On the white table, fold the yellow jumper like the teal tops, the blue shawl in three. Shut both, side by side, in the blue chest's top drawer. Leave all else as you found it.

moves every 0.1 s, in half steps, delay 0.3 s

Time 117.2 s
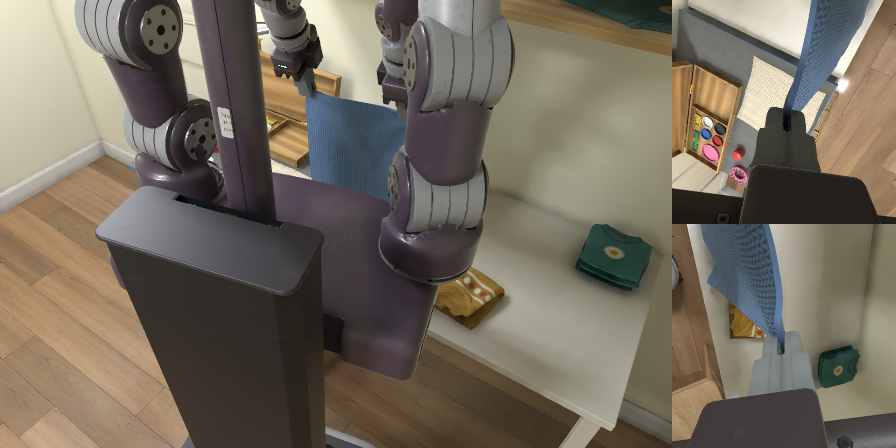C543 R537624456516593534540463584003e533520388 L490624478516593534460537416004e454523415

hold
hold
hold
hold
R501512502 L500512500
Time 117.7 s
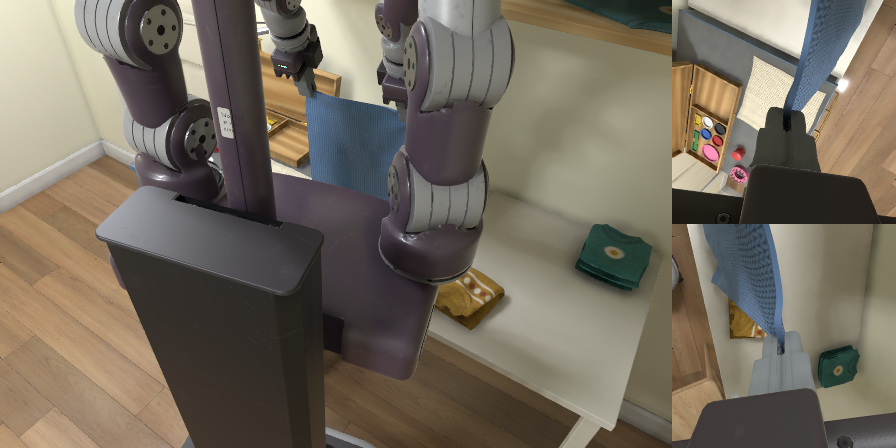C543 R537624456516593534540463584003e533520388 L490624478516593534460537416004e454523415

R501524504500498500500 L501524504e515504524
R502528506498498501500 L502528506498500501500e519506529
R505530507 L503530508e519510529
R507534513498500501500 L507534513499500503500e521514537
R509536520499500503500 L508536518497498503500
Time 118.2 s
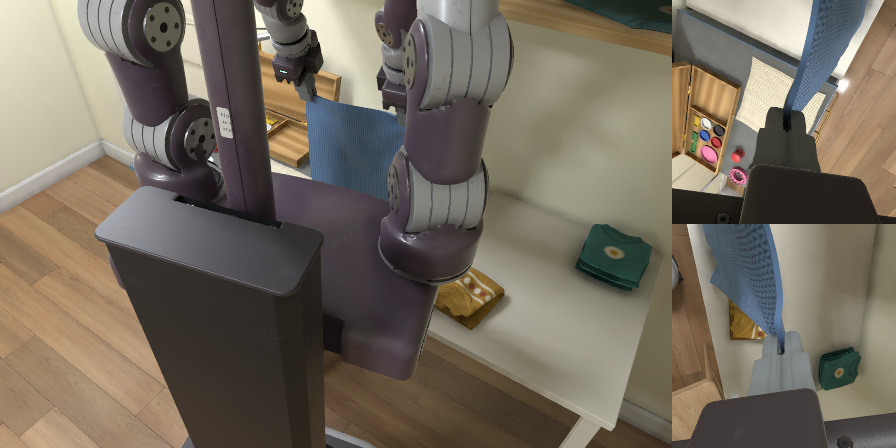C543 R537628457516593533539464584003e533521393 L490628478516593533460537416004e456523419

R512538521497500503500 L510538522496498501500
R513538525496500501500 L511540526496500501500
R514536529496500501500 L515538531496500501500
R516536535496500501500 L516538535494500502500
R517538536494498502500 L517538536494500502500
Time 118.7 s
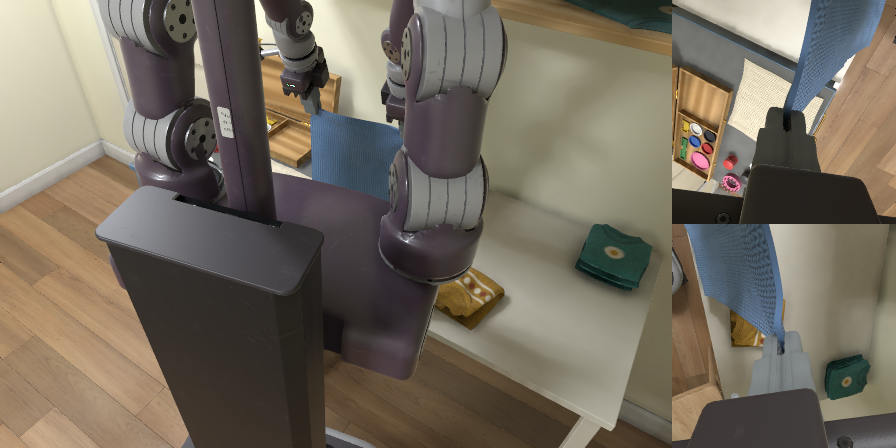C543 R540639462514594530540467585003e533527405 L493639484513595530460533414004e463529431

R517538536494498502500 L517538536494500502500
R517536536494500502500 L516538535494500502500
R517536536494500502500 L516538535496500501500
R517538536497500503500 L515538537496500501500
R517538536497500503500 L515538537494500502500
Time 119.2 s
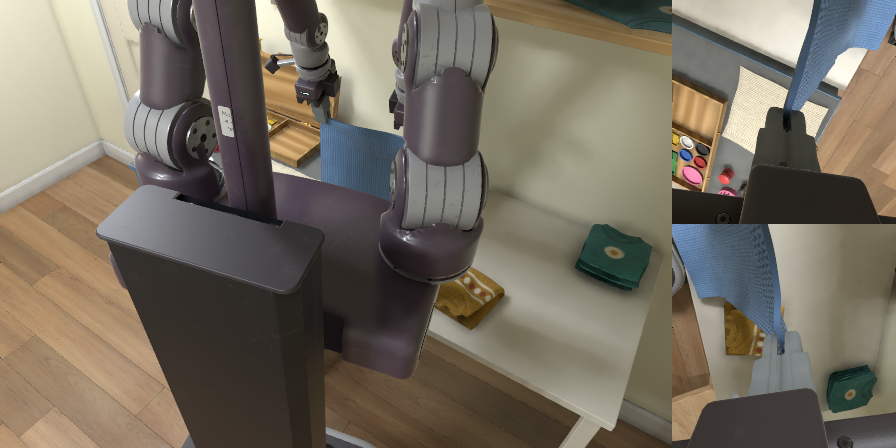C543 R545650473511596524541473587003e536536421 L498651495511597524459526413004e470538445

R517538536494500502500 L517538536495500504500
R517540536494500502500 L518538538497500503500
R518540538494500502500 L518540538496500501500
R518540538494500502500 L517540536496500501500
R517540536496500501500 L517538536496500501500
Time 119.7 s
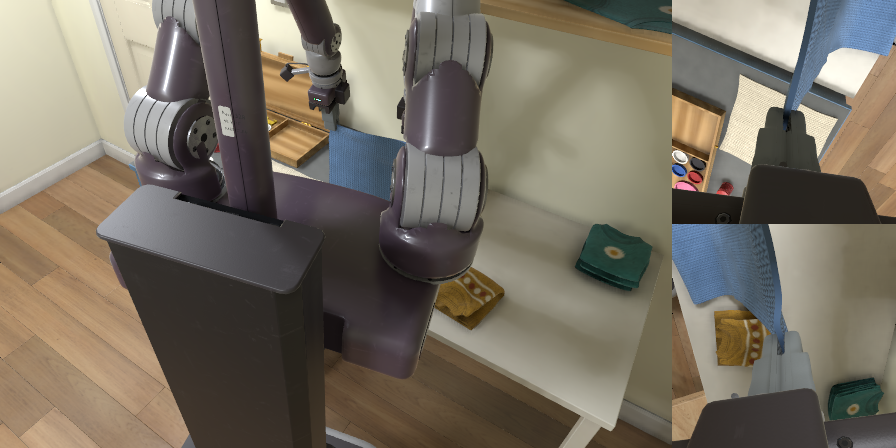C543 R549662483509598519542479589003e541548433 L503662505508598518458520411004e476551457

R517540536497500503500 L517540536494500502500
R517540536495500504500 L517540536494500502500
R517540536494500502500 L517540536496500501500
R517538536496500501500 L517538536496500501500
R516536533496500501500 L516536535496500501500
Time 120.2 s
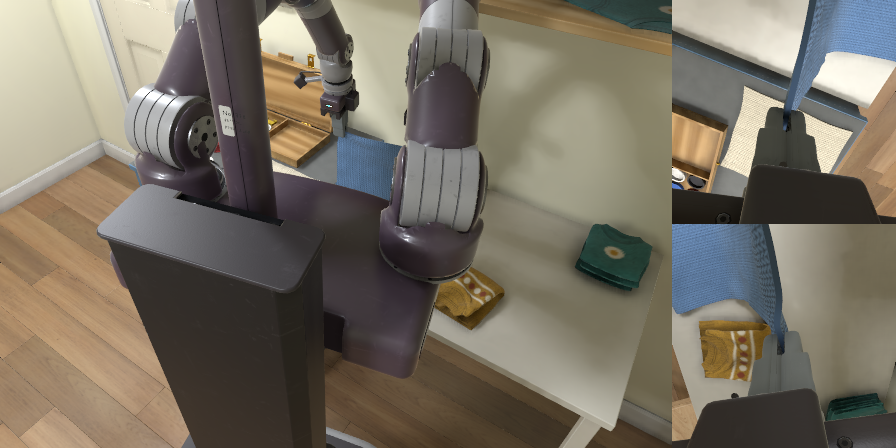C543 R555674494506599513542486590003e545563442 L508674516506599512458514410004e480567466

R511522519 L509522520
hold
R499496496
hold
hold
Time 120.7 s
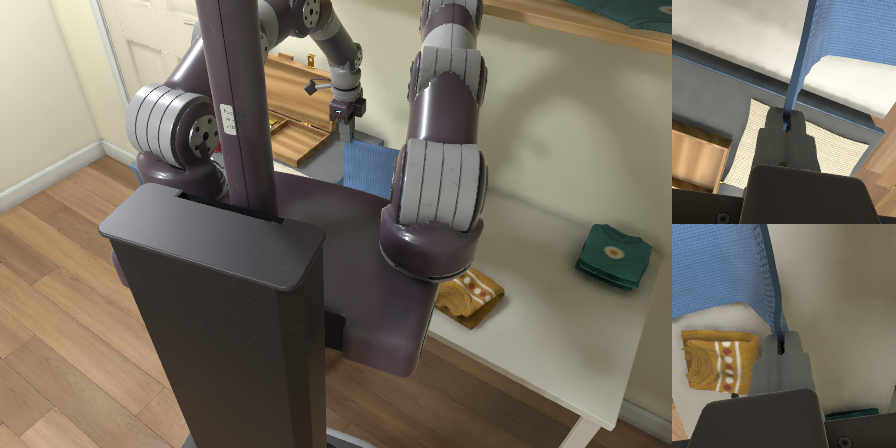C543 R558682502505599510542489590003e547575446 L511682523504599509458510410004e482580471

hold
R500500500 L501498502
R500500500 L501498502
hold
hold
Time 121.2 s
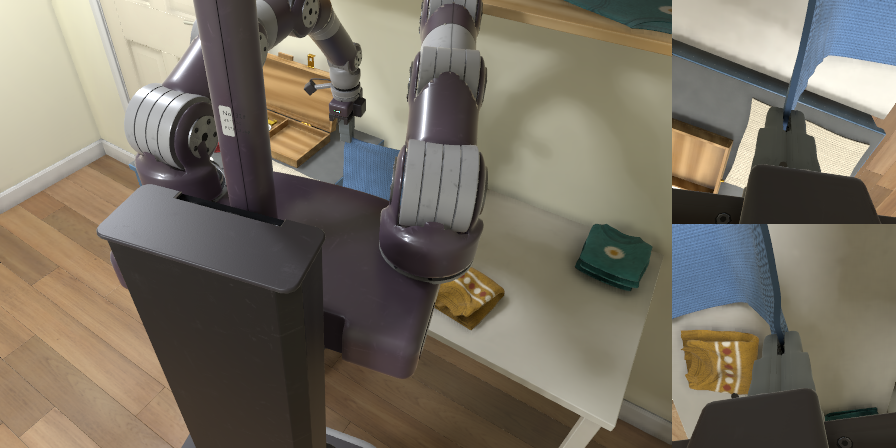C543 R558682501505599510542489590003e547575446 L511682523505599510458511410004e482580471

hold
hold
hold
hold
hold
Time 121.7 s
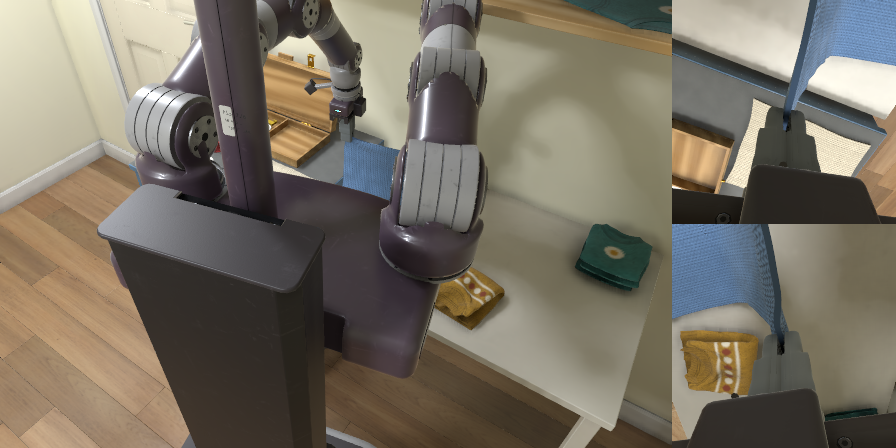C543 R558682502505599510542488590003e547575446 L511682524505599510458511410004e482580471

R502498499502500499500 L499498498502500499500
R503498508513500493500 L501498508515500495500
R503498516525500487500 L502498516528500488500
R504498518533500484500 L501496521533500486500
R500496519533500486500 L500496519531500487500
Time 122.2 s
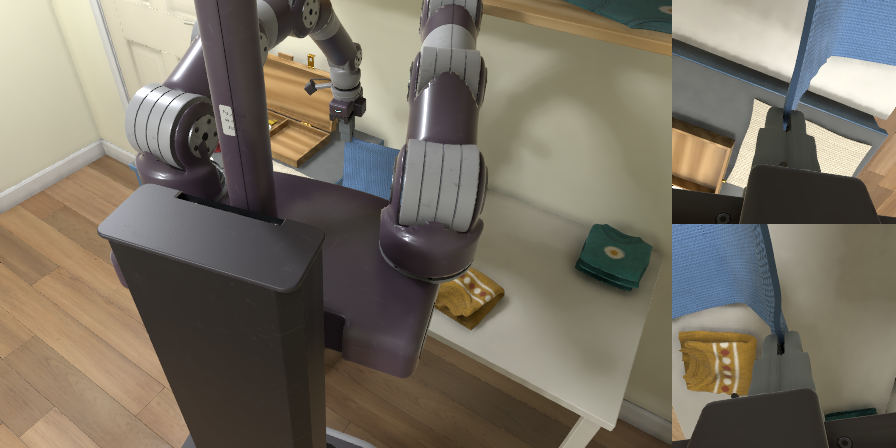C543 R559682503508598517542481589003e547574446 L512682525508598517458519411004e482579470

R496496512521498493500 L501496510520500491500
hold
R500498500502500499500
hold
hold
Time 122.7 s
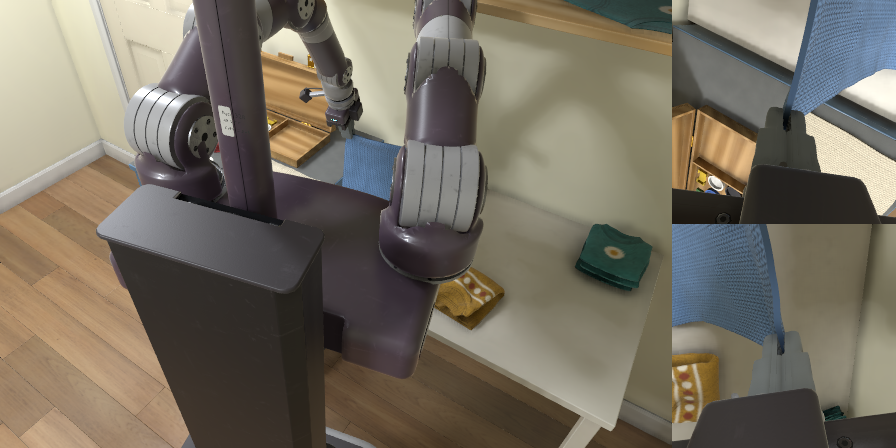C543 R559682507516593534539463584003e544572445 L512682528516593534460538416004e481575469

hold
hold
R498498494 L499496496
R497496492 L498496494
hold
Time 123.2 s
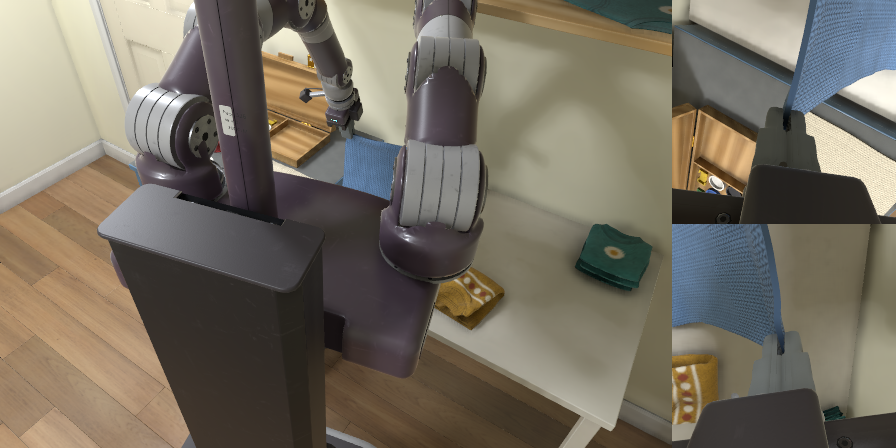C543 R559682507516593534539462584003e544572445 L512682529516593534460538416004e481575469

hold
hold
hold
hold
hold
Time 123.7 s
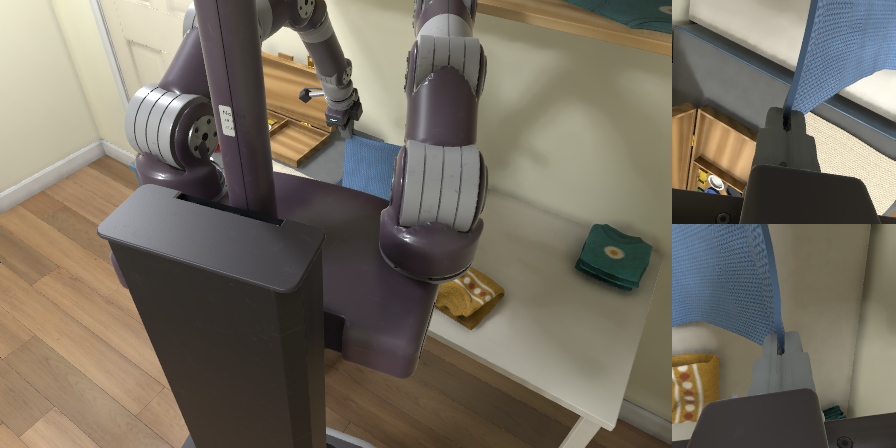C543 R559681506516593534539462584003e544572445 L512682528516593534460538416004e481575468

Re500504500 Le499504503
Re501506497 L499496498e498504501
Re501506497 Le497506499
Re501504497 Le497508497
R499496498e501506496 Le497508499
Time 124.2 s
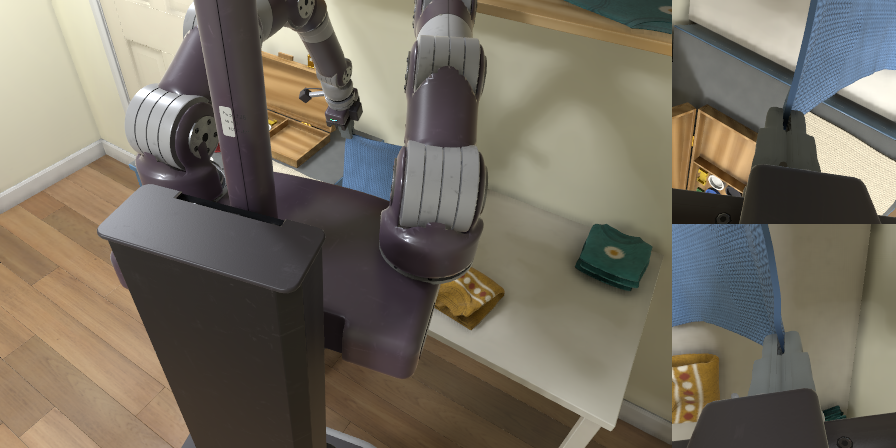C543 R559682506516593534539462584003e544572444 L512682528516593534460538416004e481575468

Re500508494 Le497508497
Re500508494 Le496510495
Re500508494 Le496510495
Re500510494 Le496510495
Re500510494 Le496510495
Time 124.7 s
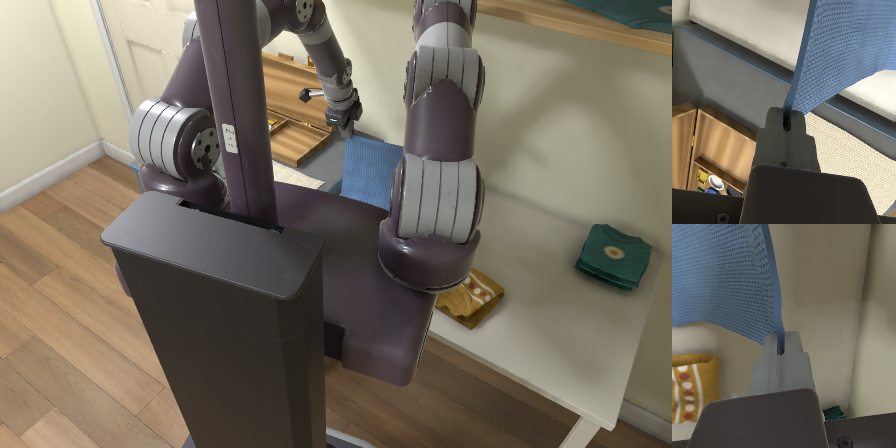C543 R559681506516593534539462584003e544573443 L512681528516593534461538416004e480576467

Re500510494 Le496510495
Re500510494 Le496510495
Re500510494 L499496498e496510495
Re500510494 Le496510495
Re500510494 Le497510497
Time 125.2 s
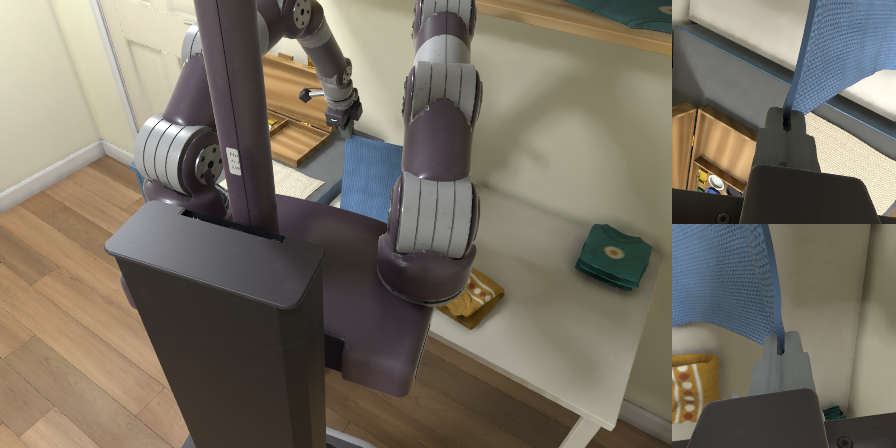C543 R559681506516593534539462584003e544575441 L512681528516593534461538416004e479578465

R501498497e500510494 Le497510497
Re500510494 Le497510497
Re500510494 Le497510497
Re500510494 Le497512497
Re500510494 Le496512495
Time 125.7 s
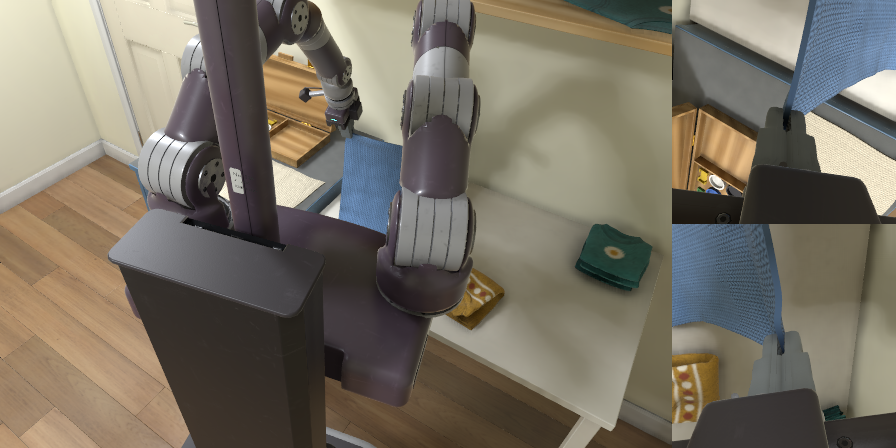C543 R559681506516593534539462584003e543577438 L512681528516593534461538416004e478580463

Re500510494 Le496512495
Re500510494 Le497512497
Re500510494 Le497510497
Re500510494 Le497510497
Re500510494 Le497512497
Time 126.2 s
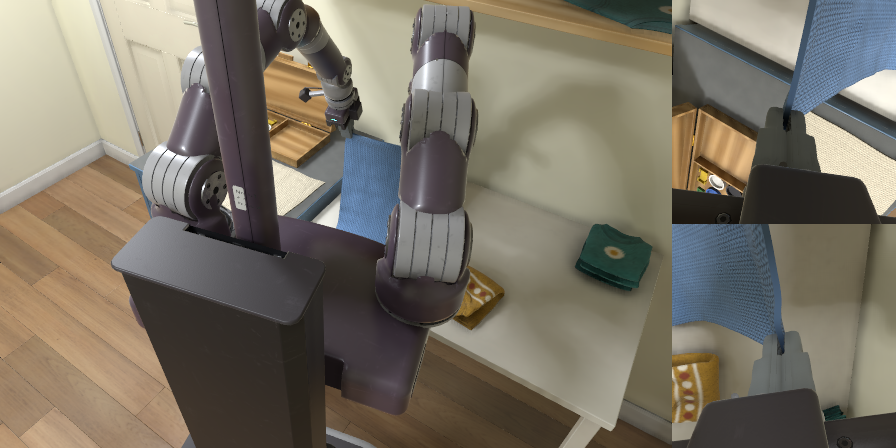C543 R559681506516593534539462584003e543579436 L512681528516593534461538416004e477582462

Re500510494 Le497512497
Re500510494 Le497512497
Re500512494 Le497512497
Re500512494 Le496512495
Re500512494 Le496512495
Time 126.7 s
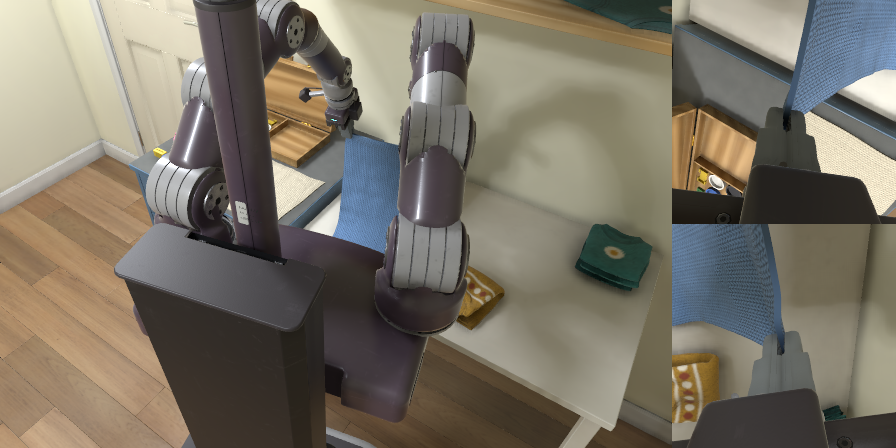C543 R559681506516593534539462584003e543581434 L512681528516593534461538416004e476585460

Re500512494 Le497512497
Re500512494 Le497512497
Re500512494 Le497512497
Re500512494 Le497514497
Re500514494 Le496514495
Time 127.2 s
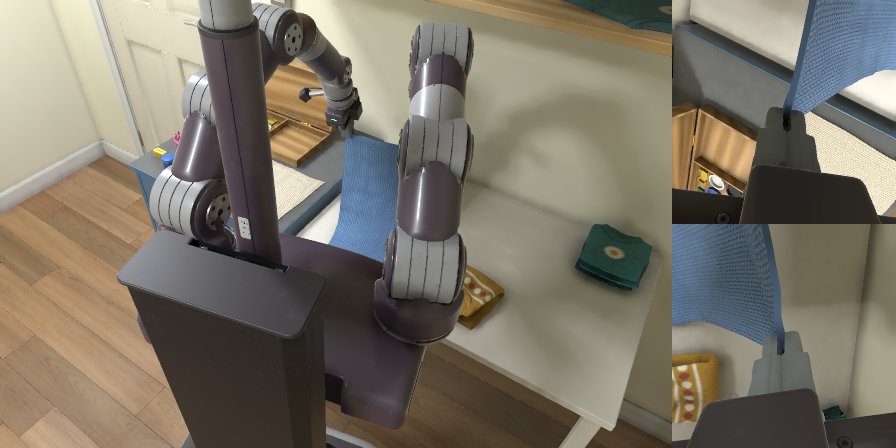C543 R559681506516593534539462584003e543584432 L512681528516593534461538416004e475587458

Re500514494 L499498496e496514495
Re500514494 Le496514495
Re500514494 Le497514497
Re500514494 Le497514497
Re500514494 Le497514497
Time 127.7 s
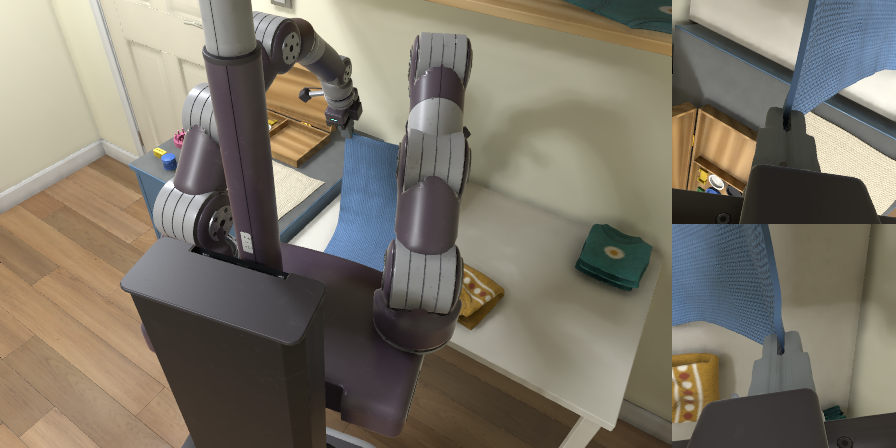C543 R559681506516593534539462584003e542587430 L512681528516593534461538416004e474590456

Re500516494 Le497516497
R499498498e500516494 L499500498e496518495
Re500516494 Le497518497
Re500516494 Le497516497
Re500518494 Le496516495
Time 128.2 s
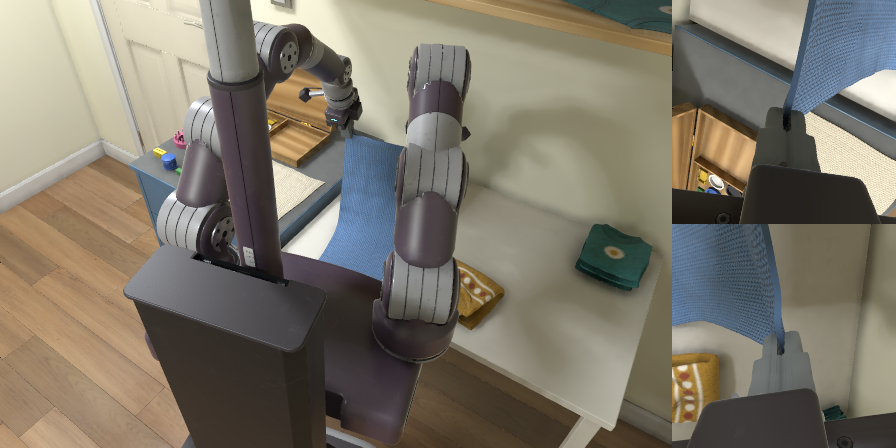C543 R559681506516593534539462584003e542590428 L512681528516593534461538416004e473594455

Re500518494 Le496518495
Re500518494 Le496518495
R501500497e500518494 Le497518497
Re500520494 Le497518497
Re500520494 Le496520495
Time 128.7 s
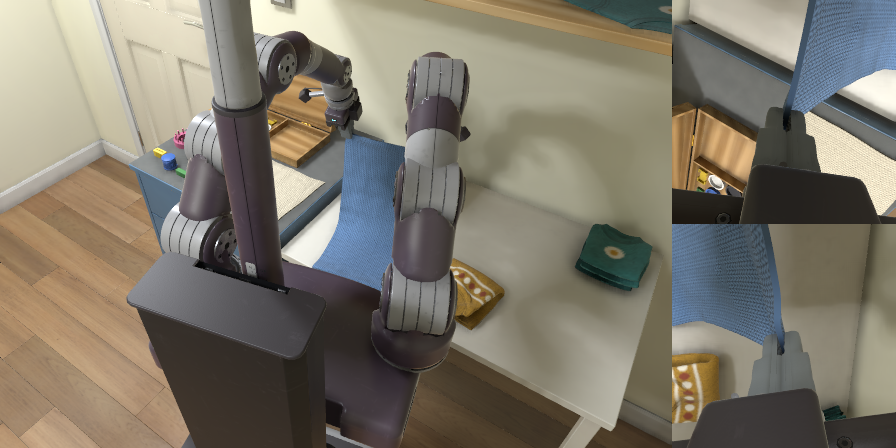C543 R559681506516593534539462584003e542595425 L512681528516593534461538416004e473598453

Re500520494 Le496522495
Re500520494 L499498498e496520495
Re499516496 Le497514499
R499500498e500510500 L499500498e498510501
hold
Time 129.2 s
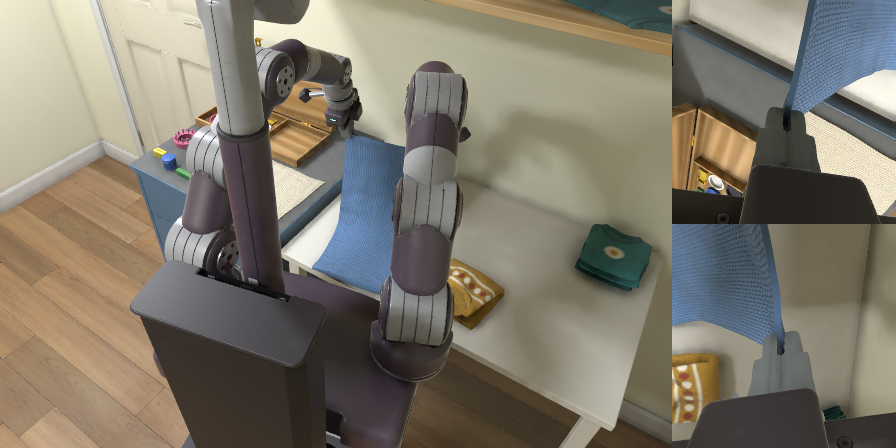C543 R559681506516593534539462584003e542600423 L512681528516593534461538416004e472603451

R499500498
hold
hold
hold
hold
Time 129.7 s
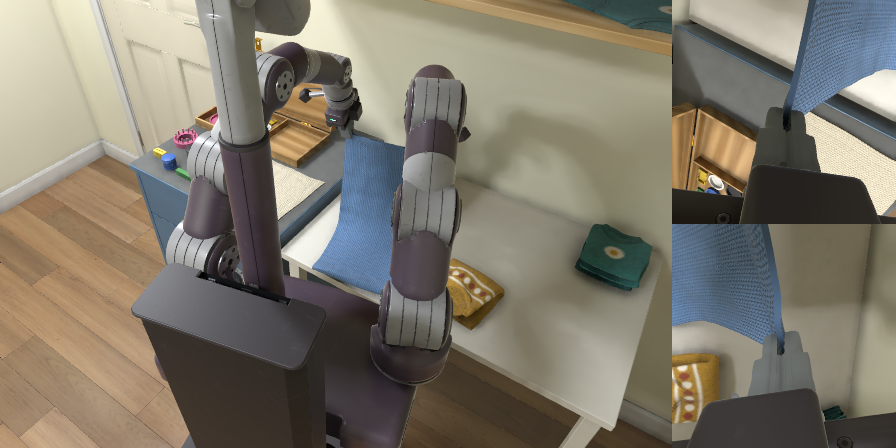C543 R559681506516593534539463584003e541601423 L512682528516593534461538416004e472604451

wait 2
B501500500
B509499500
L499498498 B523497500
B534495500
B537494500
B532495500
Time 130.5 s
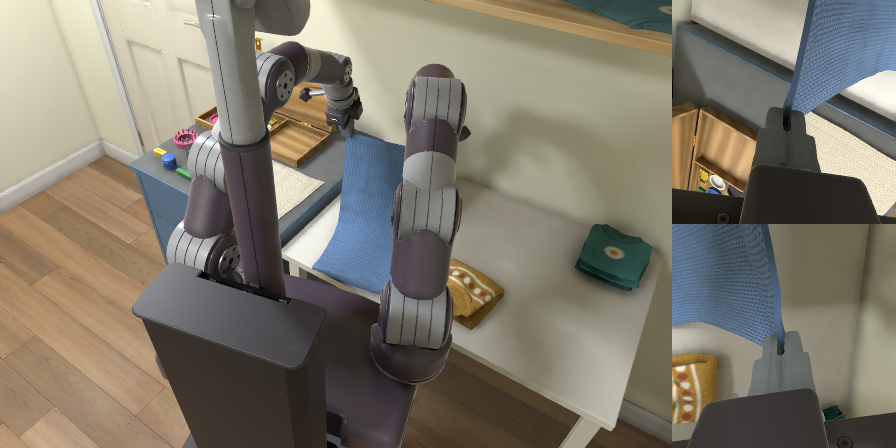C543 R560681509516592535539462584003e544601427 L513681531516592535461538416004e474604455

B519497500
hold
hold
hold
hold
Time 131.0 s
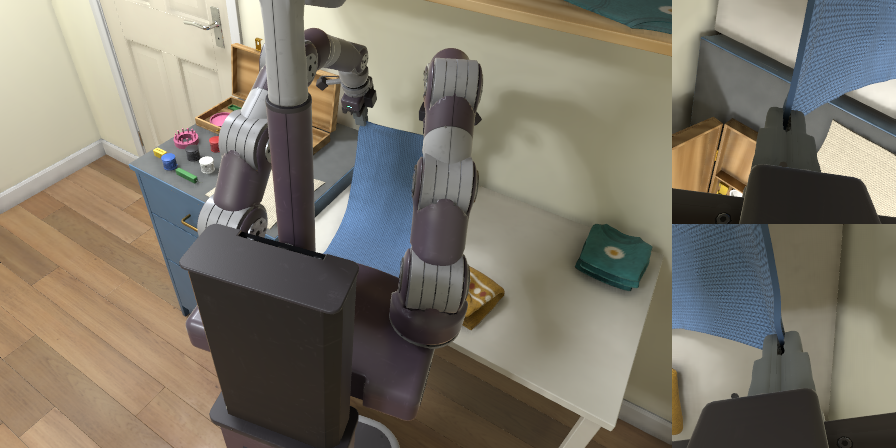C543 R568682523515593534539463584003e550600438 L521682545515593534460537416004e480603466

hold
hold
hold
hold
hold
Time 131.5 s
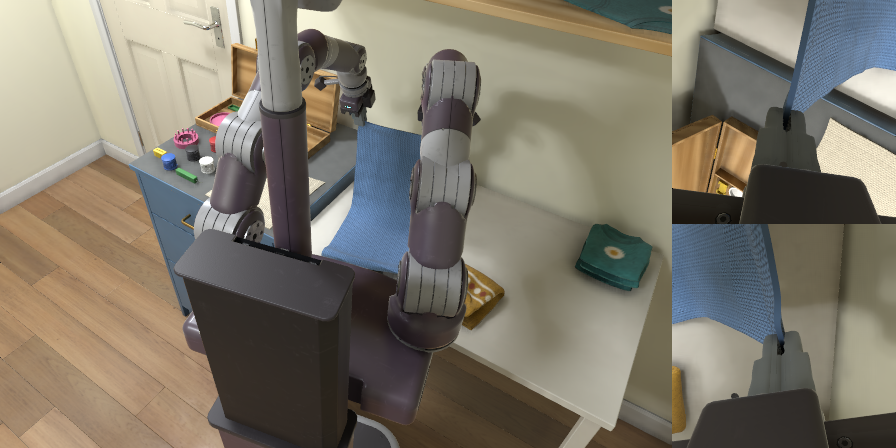C543 R568682522515593534539463584003e550601438 L521682544515593534460537416004e480604467

hold
hold
hold
hold
hold
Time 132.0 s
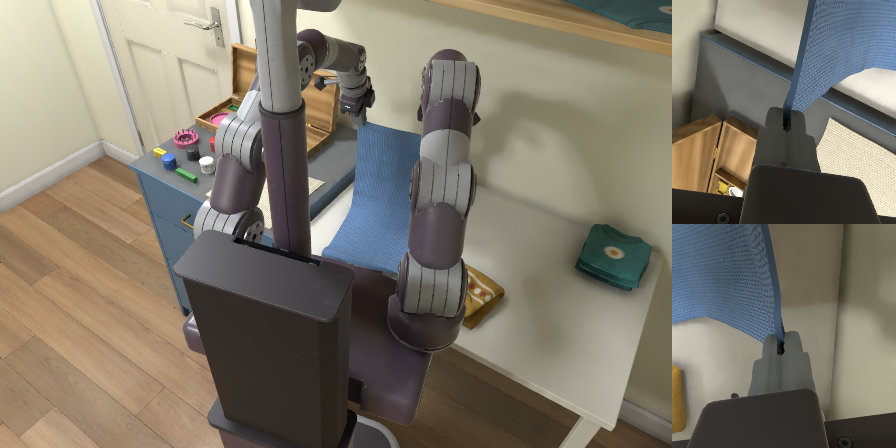C543 R567682522516593534539463584003e550601438 L521682544516593534461537416004e480604467

hold
hold
hold
hold
hold
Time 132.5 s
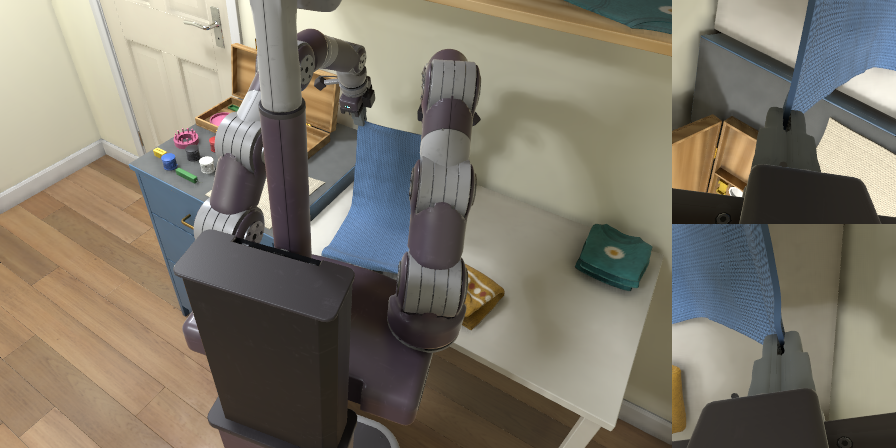C543 R567682522516593534539463584003e550601438 L520682544516593534461538416004e480604467

hold
hold
hold
hold
R503512503500498500500 L503512501500498500500
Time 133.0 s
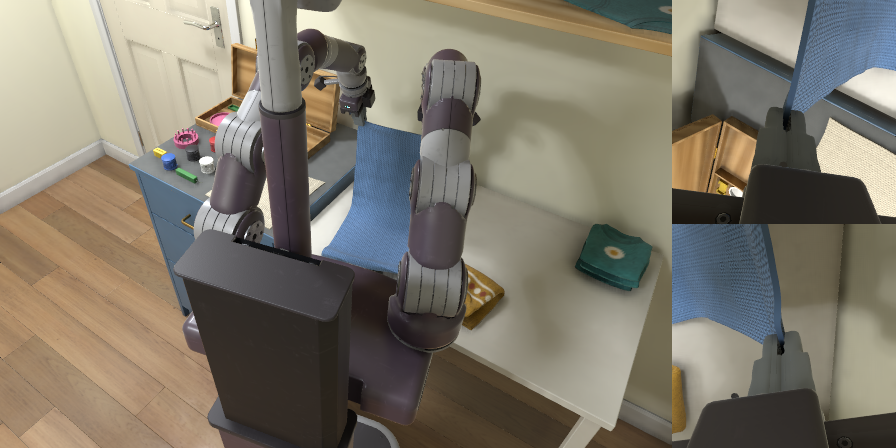C543 R567682522516593534539463584003e550601438 L520682544516593534461538416004e480604467

R506526511 L504526505
R509534514500498500500 L507534508500498500500
R509534514502496499500 L507532508500496500500
R508530512502496499500 L505530507502496499500
R508530510502496499500 L504530505502496499500
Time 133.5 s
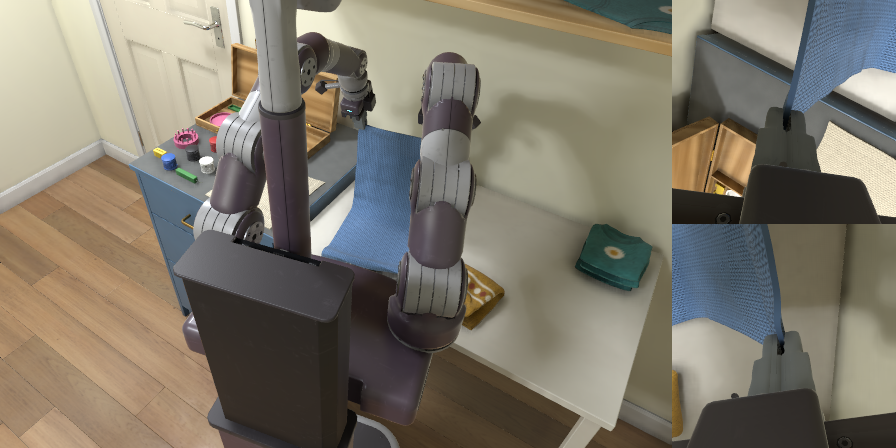C543 R568687524515593533538464585003e551604442 L521687545515593534462537415004e481607469

R506530511 L506532504
R507532513502498499500 L506532506500498500500
R508534512 L505534509
R507534508 L505534509
R505534507 L505534507
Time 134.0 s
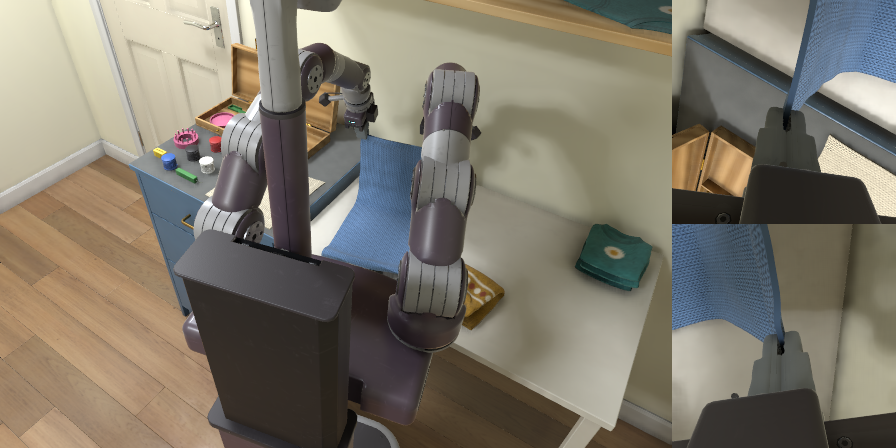C543 R571696528514593534536463586003e553610447 L523696547514593534464537414004e484612473

R503534509 L505534509
R505536509 L505534509
R505536507 L505536507
R501532496 L501532496
R495528485 L495528485
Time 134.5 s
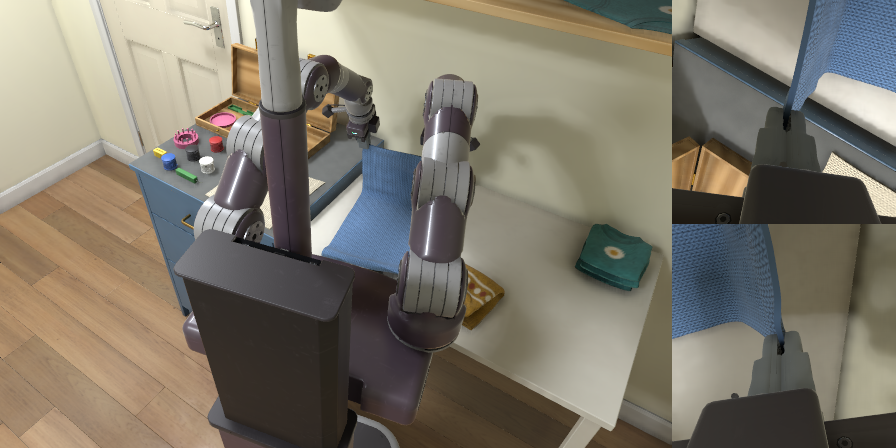C543 R572706531514593534536463586003e554617452 L525706550514593534464537414004e486619477

R493524479 L493526479
R492526477 L492528477
R493528479 L493528479
R493530479 L493528479
R490528478 L492528477
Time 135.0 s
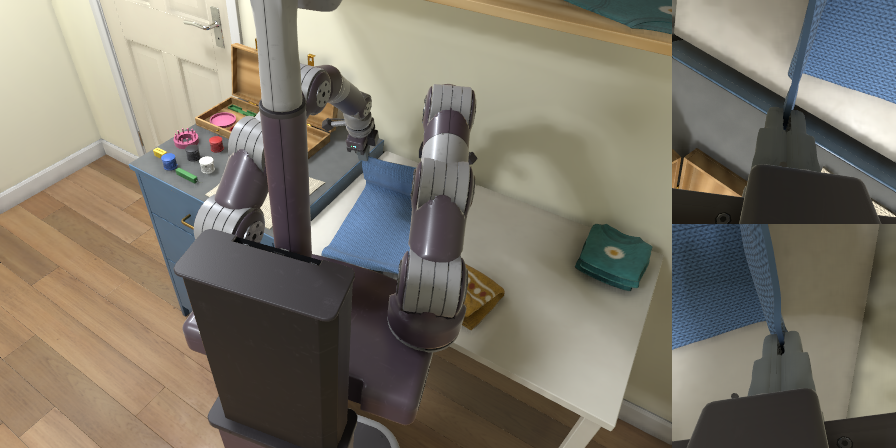C543 R572715528514593535536462585003e554619452 L524715547514593535464537414004e487622477

R489526474500498500500 L489528474
R490526472 L489526474
R491528474 L489528474
R489530474 L491528474
R489528474 L491526474
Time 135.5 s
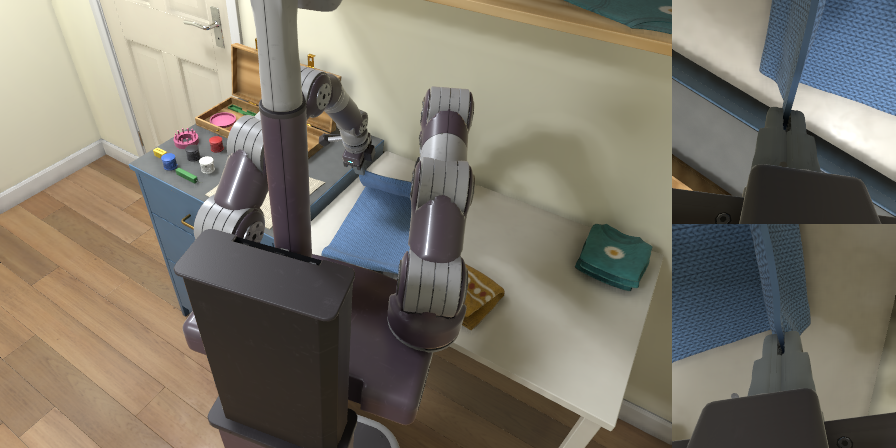C543 R569723522514593535535463586003e554620452 L522723541514593535464537414004e487623477

R495514485 L494516483
R498502494
hold
hold
hold
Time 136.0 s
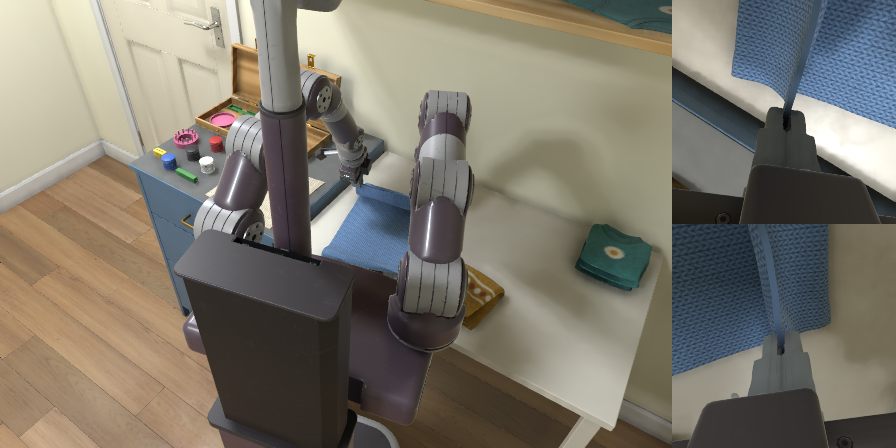C543 R567729517514593535535463586003e553622453 L520729537514593535464537414004e487624476

hold
hold
R502498499 L500498500
hold
R500498500
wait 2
R498508488 L496508489
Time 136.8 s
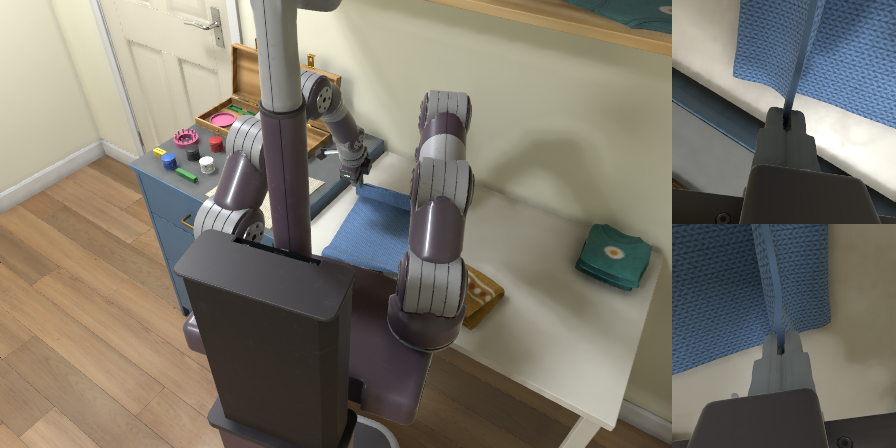C543 R568729518514593535535463586003e553622453 L520729537514593535464537414004e488624476

R497520478 L495520479
R496524476 L496524476
R496522476 L496522476
R494522477 L495522474
R493524475 L495524474
R495520479 L497522478
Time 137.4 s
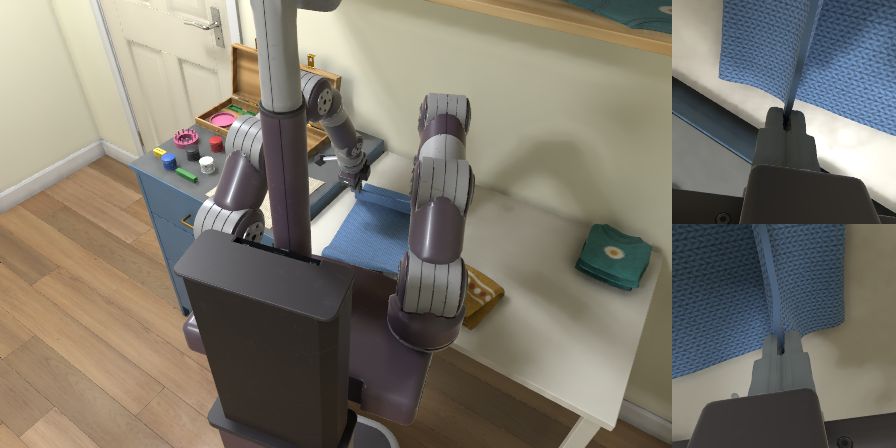C543 R567733514514593535535463586003e553624452 L519733533514593535464537414004e488626476

R496518482 L497518484
R497518484 L497518484
R497518484 L497518484
R495516485 L495516485
R495516485 L495516485
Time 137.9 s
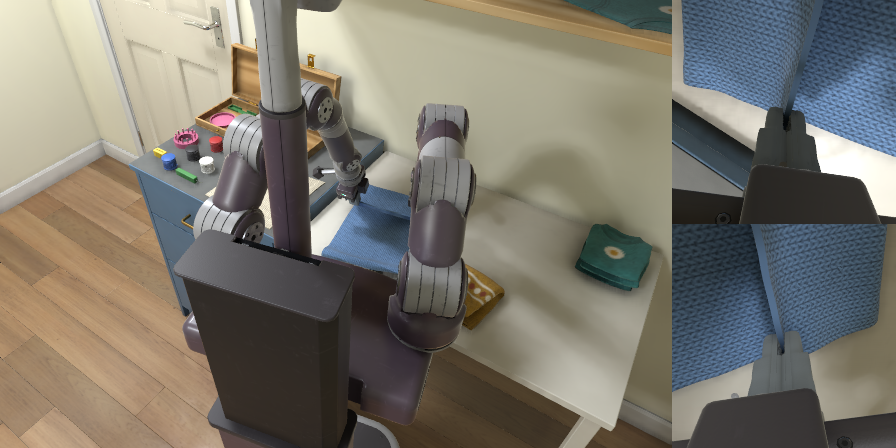C543 R566740508514593535535463586003e552629449 L518740528514593535464537414004e488629474

R497510491 L497508491
L499502496
hold
hold
R501496497500500500510 L499498496500498500506
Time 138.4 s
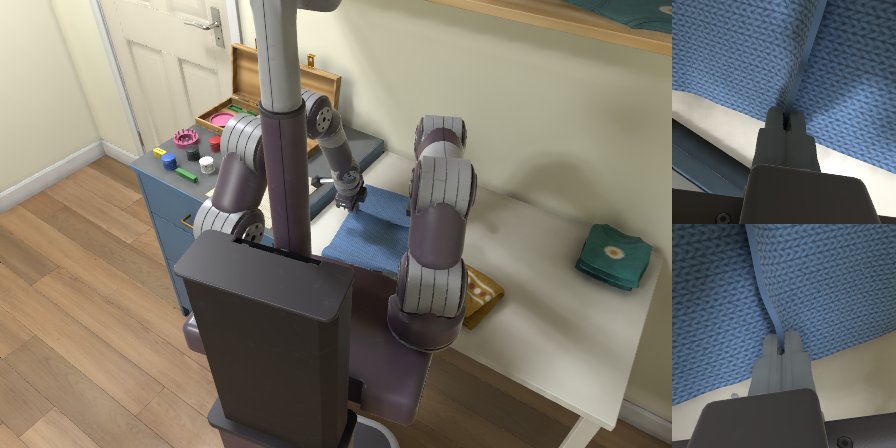C543 R565744506514593535535463586003e551632447 L517744525514593535464537414004e488632472

R501496497500500500515 L499498496500498500514
R499498496 L499496496
R498496494 L498496494
R496488489498500501500 L496488489
R492480484496500501504 L494480483498500501504
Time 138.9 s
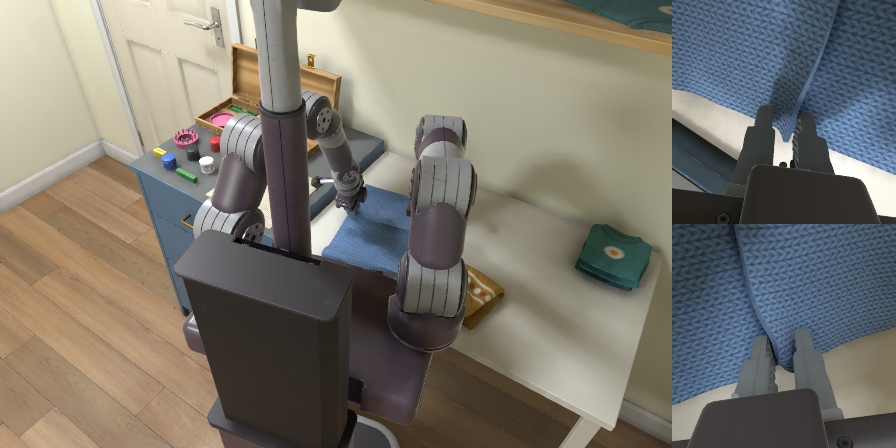C543 R565744506514593535535463586018e552631448 L517744525514593534465537414018e488632472

R492478482496500501500 L493478479494502502500
R493476479496500501507 L493476479494500502507
R491464474491500503500 L489464474491500503500
R490448465485500505507 L484448467485500505507
R491444461481500507500 L483444464481500507500
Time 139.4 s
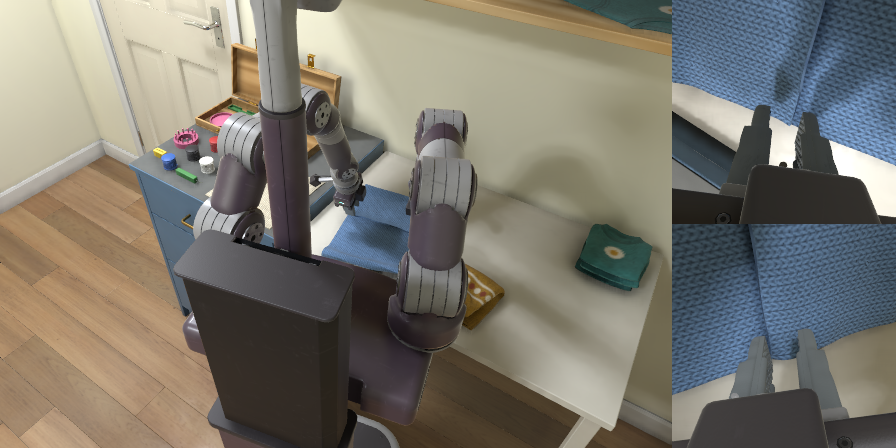C543 R563740502513594532536465587029e551625447 L516740522513594532464535413029e487626471

R489450463483500506500 L486450465483500506500
R491470475489500504500 L491468475489500504500
R496490489
L499498498
hold
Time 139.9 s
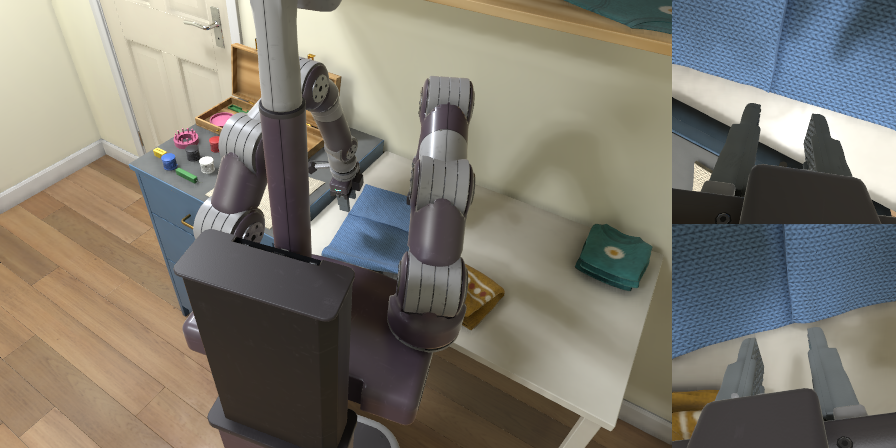C543 R561727494509598520537478590036e551610446 L512727514509597521463522410036e486612469

hold
hold
R487500469494500502504 L487502469494500502504
R474504439487500507508 L475506441487500505508
R471506430486500507500 L469506430486500507500
